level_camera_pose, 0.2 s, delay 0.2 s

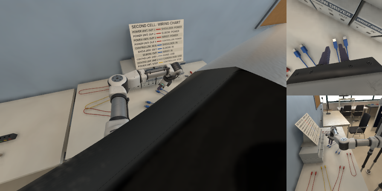R 135 567 543, -29 94 19, 56 0 83, 28. Base. Head -37 51. Camera 634, 0 78 63, 100 0 0
R534642386471594519556500583028 B500500500 E500500

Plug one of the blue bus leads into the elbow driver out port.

R534644386472594519556500583028
